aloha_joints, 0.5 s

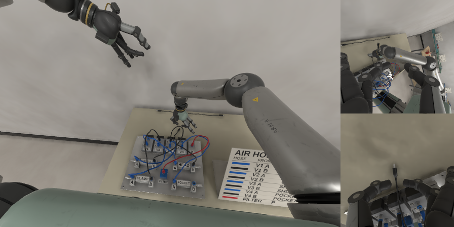R joints 93 -6 -129 59 -62 26 -91, 580 -12 910, -10 -5 -99, -35 -93 8, 22, tips 0 -21 129, 23 103 129, 0 19 130, -23 101 130. L joints 145 56 -124 102 -34 48 -118, 561 154 1394, 21 -76 -61, -38 -64 67, 30, tips 0 25 145, 23 -103 129, 0 -23 147, -23 -103 129. Torso joints 831. Base. Head 6 49. Camera 133 10 1554, 65 6 -76, 10 -99 0
[2.530, 0.981, -2.166, 1.781, -0.592, 0.839, -2.068, 0.24, 0.000, 0.025, 0.145, 0.023, -0.103, 0.129, 0.000, -0.023, 0.147, -0.023, -0.103, 0.129, 1.628, -0.101, -2.246, 1.026, -1.080, 0.460, -1.588, 0.18, 0.000, -0.021, 0.129, 0.023, 0.103, 0.129, 0.000, 0.019, 0.130, -0.023, 0.101, 0.130, 0.831, 0.000, 0.000, 0.000, 0.101, 0.859]

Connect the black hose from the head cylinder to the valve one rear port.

[2.530, 0.982, -2.166, 1.786, -0.592, 0.836, -2.066, 0.24, 0.000, 0.025, 0.145, 0.023, -0.104, 0.128, 0.000, -0.023, 0.147, -0.023, -0.104, 0.129, 1.424, -0.284, -2.490, 0.527, -1.056, 0.860, -1.801, 0.18, 0.000, -0.021, 0.129, 0.023, 0.103, 0.129, 0.000, 0.019, 0.131, -0.023, 0.103, 0.129, 0.832, 0.000, 0.000, 0.000, 0.102, 0.856]
